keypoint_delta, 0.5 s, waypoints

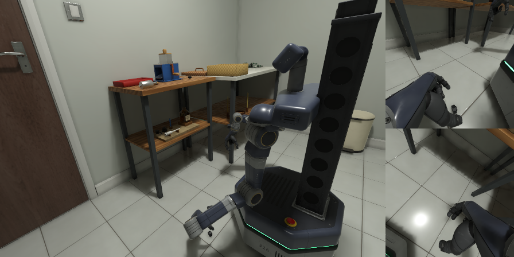R 268 651 1178, 27 88 -40, -70 46 54, 59, tips 15 10 124, 24 84 125, 6 84 125, -10 40 66, -21 39 60. L 32 825 691, 53 81 26, 45 -1 -89, 47, tips 15 -2 125, 15 -85 126, 6 -44 74, -10 -40 66, -22 -39 59. Base. Camera 950, -2 37 93, 100 6 0

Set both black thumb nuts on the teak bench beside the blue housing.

R500500500503498498497502502t500500500i500500500m500500500r500500500l500500500 L494572498491502514505501486t500489500i500510500m500500500r500500500l500500499
